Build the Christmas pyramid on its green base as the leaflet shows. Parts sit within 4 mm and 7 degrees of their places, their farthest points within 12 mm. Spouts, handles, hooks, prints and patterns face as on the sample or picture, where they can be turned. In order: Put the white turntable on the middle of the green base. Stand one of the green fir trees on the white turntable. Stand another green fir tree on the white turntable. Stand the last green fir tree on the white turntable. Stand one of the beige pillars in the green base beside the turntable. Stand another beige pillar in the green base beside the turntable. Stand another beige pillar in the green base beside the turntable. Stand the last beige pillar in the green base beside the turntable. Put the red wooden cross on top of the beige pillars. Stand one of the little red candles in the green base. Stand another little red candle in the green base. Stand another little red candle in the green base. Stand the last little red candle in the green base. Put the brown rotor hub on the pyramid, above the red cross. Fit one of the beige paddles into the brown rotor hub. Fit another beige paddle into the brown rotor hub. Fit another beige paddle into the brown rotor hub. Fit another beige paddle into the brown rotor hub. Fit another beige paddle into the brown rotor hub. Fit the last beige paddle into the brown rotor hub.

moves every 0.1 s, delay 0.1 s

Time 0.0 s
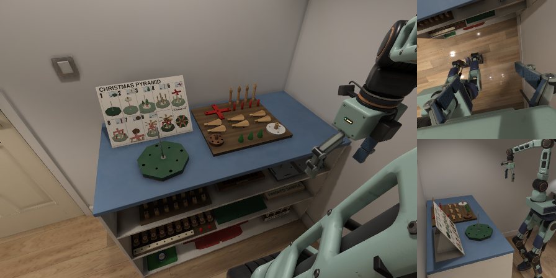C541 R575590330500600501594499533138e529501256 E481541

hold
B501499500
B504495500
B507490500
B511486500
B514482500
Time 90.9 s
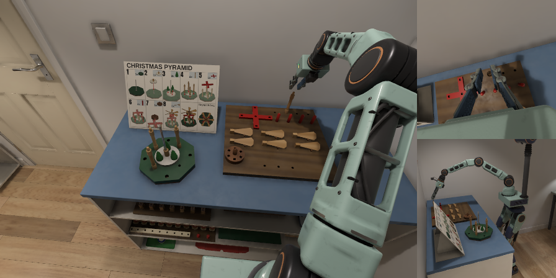C548 R594620441505585553600500491024e570541321 E505548

hold
R501503500
R502508500
R503514500
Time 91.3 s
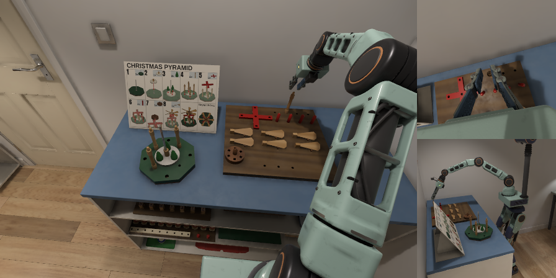C548 R595621441505585553600500491024e571541322 E505548

R503516500
R501513500
R500508500
R500504500
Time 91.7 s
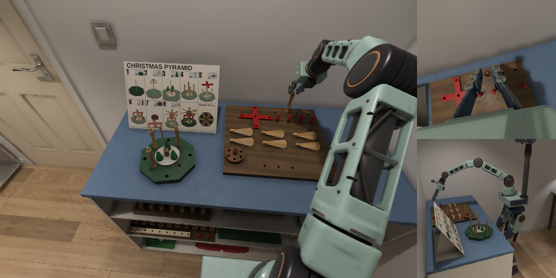C548 R595627441505585553600500491024e571543322 E505548

hold
hold
R500500500500500500476
hold
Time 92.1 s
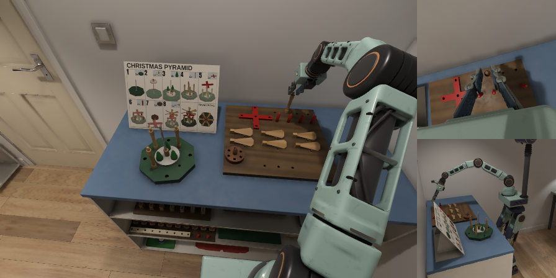C548 R595627441505585553600500491022e571543323 E505548

hold
hold
hold
hold
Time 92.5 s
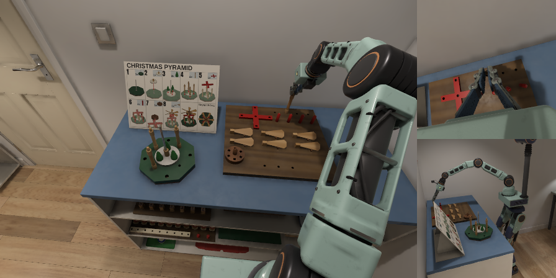C548 R595627441505585553600500491009e571543323 E505548

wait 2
R500494500
R499487500
R497478499
R492472497
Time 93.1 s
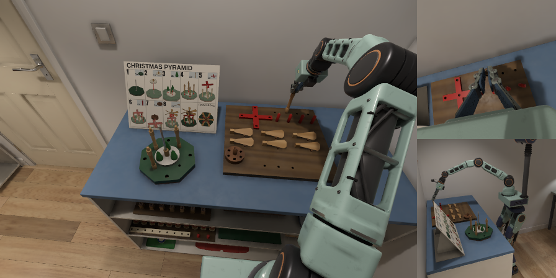C548 R595622441505584553600500491009e571541321 E505548

R480473491
R466478485
R457486481
R453491478
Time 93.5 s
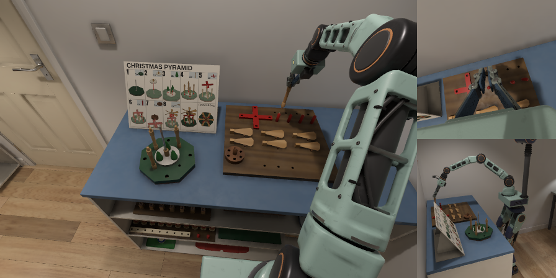C548 R582612436505584554600500491009e563529315 E505548

R450493478e477473482
R450493478
R450494477
R450495476
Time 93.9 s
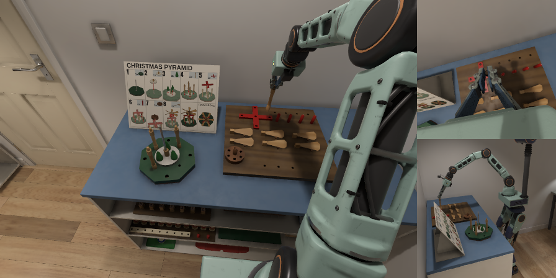C548 R560609426505584554600500491009e552517307 E505548

R452496476
R453497475
R453498474
R453499473
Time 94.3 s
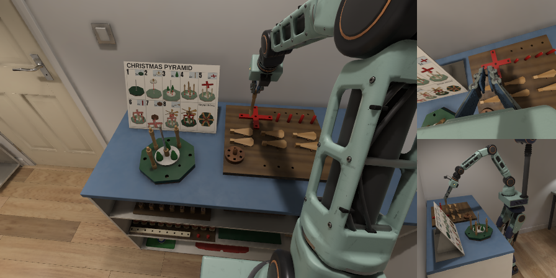C548 R539608414505584554600500491009e540510299 E505548

R454501472
R454502470
R455503469
R455504469
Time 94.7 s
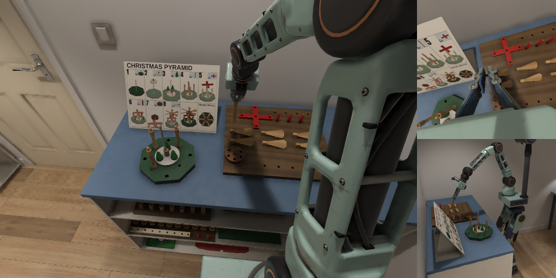C548 R518609401505584554600500491009e530505290 E505548

R457505468
R457506466
R458507466
R458508466
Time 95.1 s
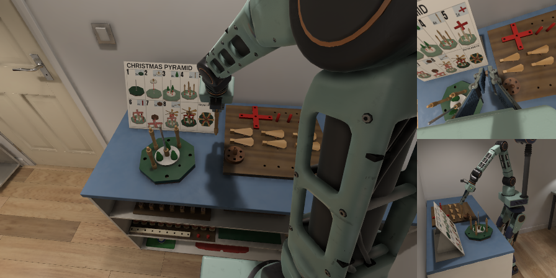C548 R500611387505584554600500491009e522503282 E505548

R458508465
R458508465
R459508465
R460508467
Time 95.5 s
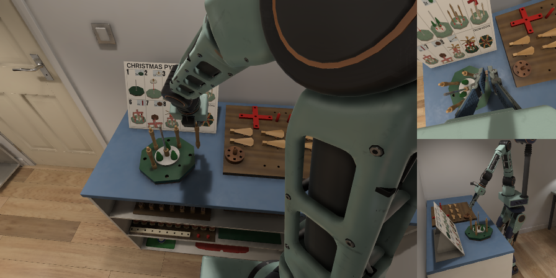C548 R481615372505584554600500491009e517502277 E505548

R464510470e490501499
R470511475499500500500
R481511484
R489509491
